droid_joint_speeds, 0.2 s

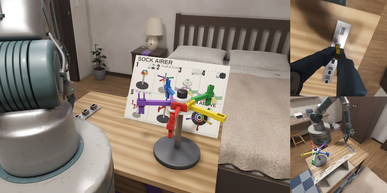R joints -56 43 123 4 15 37, 258 350 70, -1 0 -100, -25 97 0, 9. Torso joints 249. Camera -121 -410 543, 69 58 -44, 65 -76 1

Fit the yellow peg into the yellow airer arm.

[0.00, -0.11, 0.03, -0.02, 0.08, 0.02, 1.00, 0.000]
